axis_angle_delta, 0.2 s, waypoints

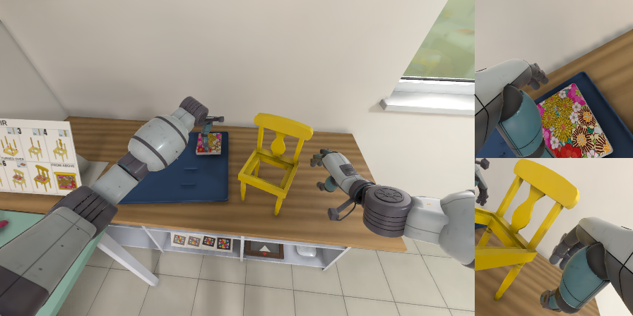R 633 -219 172, 50 11 -86, 83 20 52, 50, tips 21 22 154, 30 93 155, 6 94 154. L 900 226 70, 1 1 -100, -99 -14 -1, 119, tips 21 32 141, 30 -147 142, 6 -149 143. Base. Head 6 46. Camera 185 8 685, 69 7 -72, 10 -99 0

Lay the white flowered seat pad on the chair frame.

right position: 0.0 0.0 0.0; rotation: 0.40 0.82 -0.41 0.1; gripper: 5.1; thumb: 0.0 0.1 -0.1; index: 0.0 0.1 0.0; middle: 0.0 0.0 0.0
left position: 0.0 0.0 -0.5; rotation: 0.21 -0.93 -0.32 0.1; thumb: 0.0 0.0 0.0; index: 0.0 0.0 0.0; middle: 0.0 0.1 0.0
base: 0.0 0.0 0.0
